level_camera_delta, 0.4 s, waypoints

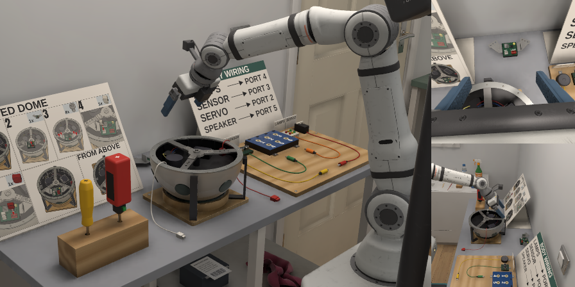R -71 572 1631, -39 80 45, 73 -3 68, 103. Base. Camera 795, 1 38 92, 100 -3 0

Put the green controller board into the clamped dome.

R491502512500498504500 B500500500
